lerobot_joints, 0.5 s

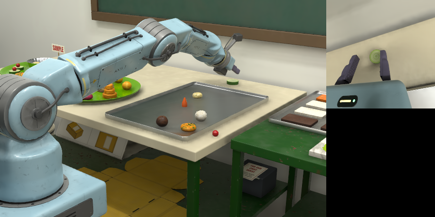R joints 2 75 25 35 -77 27 -134, 938 36 54, 83 -10 -55, -12 -99 0, 53. Torso joints 402. Camera -417 -755 435, 73 60 -32, 63 -77 0
{"j1.pos": 2.3, "j2.pos": 75.4, "j3.pos": 25.3, "j4.pos": 35.3, "j5.pos": -76.7, "j6.pos": 27.2, "j7.pos": -134.4, "grip.pos": 73, "t1.pos": 401.8}

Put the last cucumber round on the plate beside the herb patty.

{"j1.pos": 1.9, "j2.pos": 79.8, "j3.pos": 28.3, "j4.pos": 27.5, "j5.pos": -74.5, "j6.pos": 28.4, "j7.pos": -141.6, "grip.pos": 73, "t1.pos": 401.8}
